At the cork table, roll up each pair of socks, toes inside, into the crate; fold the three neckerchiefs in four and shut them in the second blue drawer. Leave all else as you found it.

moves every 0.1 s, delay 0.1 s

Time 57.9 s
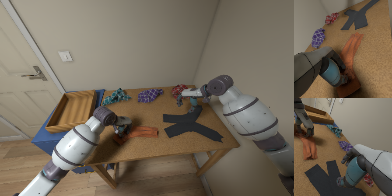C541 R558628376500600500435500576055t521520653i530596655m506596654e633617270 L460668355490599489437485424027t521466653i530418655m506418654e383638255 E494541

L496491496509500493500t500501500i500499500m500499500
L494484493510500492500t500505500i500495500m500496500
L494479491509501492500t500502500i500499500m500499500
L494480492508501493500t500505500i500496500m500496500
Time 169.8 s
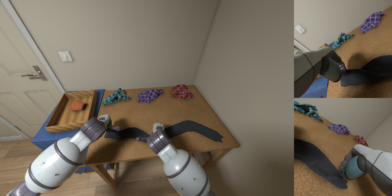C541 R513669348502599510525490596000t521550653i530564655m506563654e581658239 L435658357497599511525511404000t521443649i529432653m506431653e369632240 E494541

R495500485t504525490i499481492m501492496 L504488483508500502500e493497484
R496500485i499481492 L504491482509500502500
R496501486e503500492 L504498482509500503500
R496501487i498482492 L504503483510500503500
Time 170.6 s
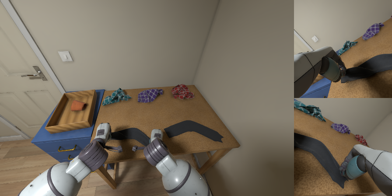C541 R509670337502599510524490596000t519551652i528562655m506560653e581659232 L438657345490593536523538410000t521443649i529432653m506431653e366633222 E494541

R496500485 L505516484509501502500e501501473
R495500485 L504515485508501502500e502501476
R495501484 L504515485508500502500e504502477
R496501484 L504515486508500502500
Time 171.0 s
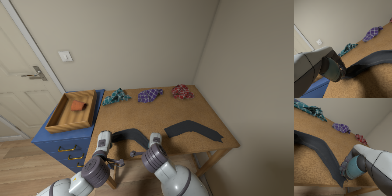C541 R508669330502599510524490596000t519551652i528562655m506560653e581659228 L439663339488587547522549415000t521443649i529432653m506431653e367634211 E494541

R496500486 L503512489506500502500
R497500490 L502509492504500501500
L501504496
R500501499
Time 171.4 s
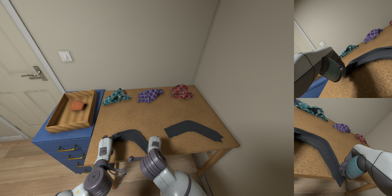C541 R506669326502599510525490596000t519551652i528562655m506560653e581659224 L440667335486583554521556420000t521443649i529432653m506431653e369635204 E494541

hold
hold
hold
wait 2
R500498500t505523491i500482492 L500500500499500500500t503487495
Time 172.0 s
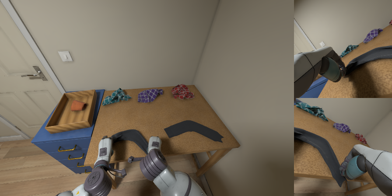C541 R506670325502600510525490596000t519551652i528562655m506560653e581659223 L440667335486583554521556420000t521443649i529432653m506431653e369635203 E494541

R500495500t504516494i501488495m500498498 L499500500498500500500t502494498i500508497m500503499
R500492501t502502499i499501499m500506500 L499499500497500499500t501508502i500499500m500497500
R500491501t501498501i496508501m500506501e501500507 L499499499496500499500t500513503i500496501m500496501
R500489501t501494501i499508500m500508501 L499499498496500499500t500518504i500493501m500492501
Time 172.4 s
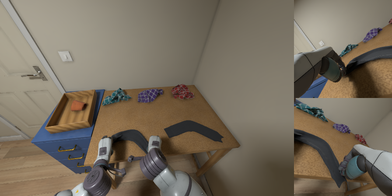C541 R506667326502600510525490596000t520552652i531564655m506563653e580659224 L440667335487585552521553418000t521446650i530431654m506430653e368634204 E494541

R501488501500499500500t501496501i499503500m500504501 L498499498495500499500t500510502i500496501m500497501
R501487502500495500500t501494501i499504500m500506501 L498498498495500498500t500507501i500495500m500496500
R502487504499491499500t500498500i499501500m500502500 L498496497494501498500t500501500i500499500m500499500
R504485506498488500500t500495500i500505500m500505500 L498495496493501498500t500504500i500495500m500496500
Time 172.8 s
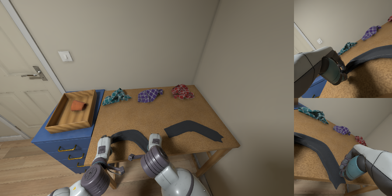C541 R507663326502599510520490597002t521547653i530569655m506570654e581659227 L440666334488588546522547415015t521460653i530425654m506425654e367633205 E494541

R505484508498485500500t500499500i500501500m500501500 L497494495493501499500t500501500i500498500m500499500
R507484510498484500500t500496500i500504500m500504500 L497494495493502499500t500504500i500495500m500496500
R509483511498484501500t500498500i500501500m500501500 L497492494493502498500t500501500i500499500m500498500
R510483511498484501500t500495500i500505500m500505500e530487523 L496491495493502498500t500505500i500496500m500495500
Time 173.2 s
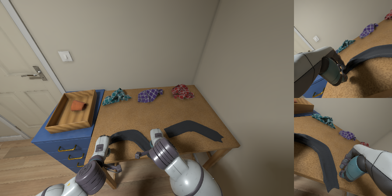C541 R509656329501600508500492600008t521544653i530572655m506573654e588656234 L439664331491592537520538410021t521463653i530421654m506421654e363630207 E494541

R511484513498484501500t500498500i500501500m500501500 L496490496493502498500t500502500i500499500m500498500
R512485514498484500500t501496500i500504500m500504500 L496489499493503499500t500505500i500496500m500496500
R513486514498485500500t501499500i500501500m500501500 L495488502493504499500t500501500i500499500m500499500e484483517
R515487514498486500500t500495500i500505500m500504500 L495485505493506499500t500505500i500495500m500496500e483481519
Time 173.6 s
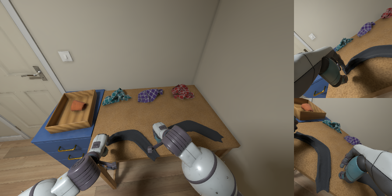C541 R513650334500600505477495597016t521540653i530576655m506576654e600651244 L437660329494596529518529406028t521466653i530418654m506417654e358626211 E494541

R518488515498487500500t500499500i500502500m500501500 L493483507493507499500t500501500i500498500m500499500e483480519
R521488517498487500500t500495500i500505500m500504500 L493481509493507499500t500505500i500495500m500495500e484480519
R523488518498487500500t500499500i500501500m500501500 L492479511493506499500t500501500i500499500m500499500e485480522
R525487519498487500500t500495500i500504500m500505500 L492476514493506499500t500505500i500496500m500495500e486480524
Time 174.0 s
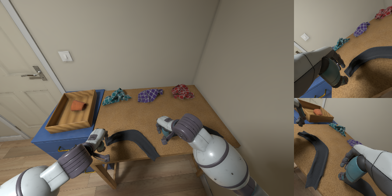C541 R521645340500600502459498591023t521536653i530580655m506579654e611643251 L435653332498598520509520402035t521470653i530414654m505414654e351618218 E494541

R525490519498488500500t500499500i500501500m500502500 L492477515493506499500t500501500i500499500m500499500e488481523
R521492516499490500500t500495500i500504500m500505500 L493480513494505500500t500505500i500496500m500495500
R515495511499493500500t500493500i500507500m500506500 L494485509496504500500i500496500
R508498505499496500500t500490500i500510500m500509500 L497493504
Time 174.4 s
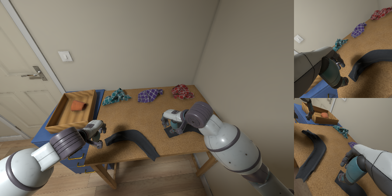C541 R530641347500600500445500583030t521533653i530583655m506584654e622634256 L432645337499599511501511401042t521473653i530411654m505410654e347611227 E494541

hold
L500500500
hold
R501500500 L502500501
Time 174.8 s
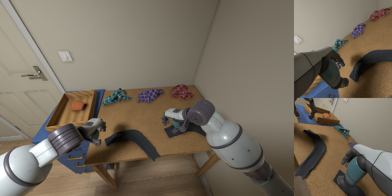C541 R531641348500600500443500582047t521524653i530592655m506591654e624633257 L432643338499599510500510401047t521475653i530408654m505408654e346609229 E494541

R509500501500504500500 L511500505
R519500502500507500500 L523500509499499500500i500501500
R528501503500511500500 L537500513
R534502504500513500500 L545500515498498500500m500501500
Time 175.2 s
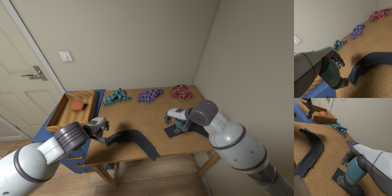C541 R536640349500600500448500586047t521524653i530592655m506592654e626632256 L438643340500600510501510400047t521475653i530408654m505408654e350614233 E494541

R537502505501515500500 L548501516498498500500e542533542
R537502504501515500500 L548501516498498500500e543529542
R536502503500515500500 L547502515e543525539
R536503503500514500500t500501500i500499500 L546502514499499500500e544522535
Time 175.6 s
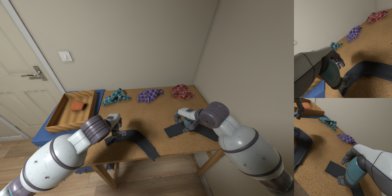C541 R551641350500600500467500594047t521524653i530592655m506592654e630630247 L457644346500600507504507400046t521476653i530409654m505409654e366628249 E494541

R536503504500514499500 L546501514499498500500t501499500e543518533
R535504504500515499500 L546502513498498499500i500501500e543515532
R534505504500515499500 L545504512t501496500i500502500m500501500
R534505504501515500500 L544504512499499500500t500499500i500501500
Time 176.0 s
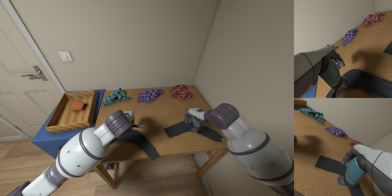C541 R565643352500600500487500599046t521525653i530591655m506592654e633629240 L475645351500600504506504400045t521475653i530409654m505409654e384635263 E494541

R534504504501514499500 L544502512499498500500
R533506503500514499500 L545503510499498500500
R533506503500515499500m500499500 L544504509499498500500e540504522
R533507503500515500500 L543505509499498500500e538502520
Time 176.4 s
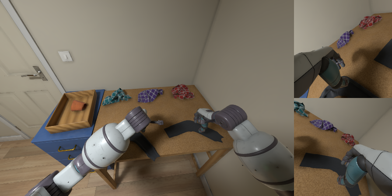C541 R579645353500600500508500600046t521525653i530591655m506592654e633629234 L494646356500600502508502400043t522474653i530410654m505410654e402640273 E494541

R532507503500514500500 L542504509499499500500e538502519
R532508503500514499500 L542506507498499499500e539503515
R532511502501513499500 L542508506499498499500e538502512
R532511503501511499500 L542510507501498500500e537501509
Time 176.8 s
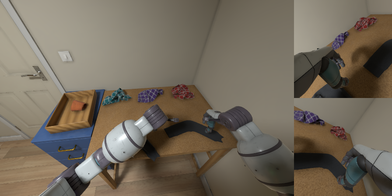C541 R592648354500600500528500596045t521525653i530591655m506591654e632631230 L511648358500600499510499401043t521474653i530410654m505410654e418641280 E494541

R531517500501509499500 L542516505501498500500e535502506
R531522499501508499500 L541522505501498500500
R531526497501508499500 L540526504502498500500
R529526497501508499500 L538528504502498500500
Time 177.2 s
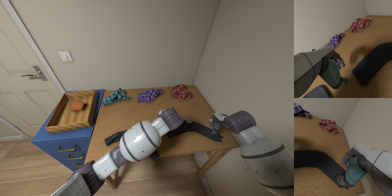C541 R605655354500600501540499592045t521525653i530591655m506591654e631632225 L528655361500600500514500401043t521474653i530410654m505410654e433642283 E494541

R523523497501507499500 L530524503
R516516498501505499500 L521516502e515501500
R508508499 L510508501e506499501
R502503499
